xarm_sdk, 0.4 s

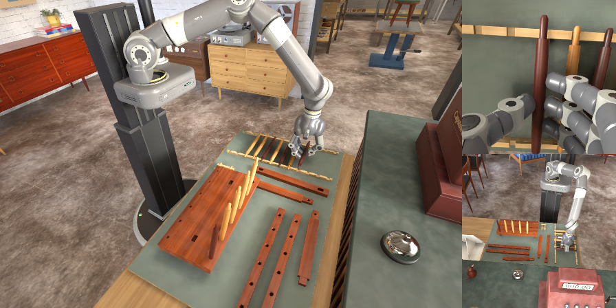R 659 214 861, 0 -1 -100, -99 -12 0, 9, tips 0 -17 175, 30 16 178, 0 16 178, -30 15 178. Base. Camera 856 -586 1500, -45 63 -64, 83 55 -5
arm.set_servo_cartesian([659.2, 213.7, 860.8, 180.0, -0.3, -83.0])
arm.set_gripper_position(49)
arm.move_thumb(0.0, -16.5, 175.0)
arm.move_index(30.3, 15.6, 177.7)
arm.move_middle(0.0, 15.6, 177.8)
arm.move_ring(-30.3, 15.2, 178.1)
base.move(0.0, 0.0, 0.0)

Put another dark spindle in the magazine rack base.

arm.set_servo_cartesian([664.0, 154.3, 908.5, 190.0, -6.7, -77.0])
arm.set_gripper_position(0)
arm.move_thumb(0.0, 9.3, 162.2)
arm.move_index(30.3, 0.6, 171.9)
arm.move_middle(0.0, 0.4, 171.8)
arm.move_ring(-30.3, -0.3, 171.9)
base.move(-0.1, 0.0, 0.0)
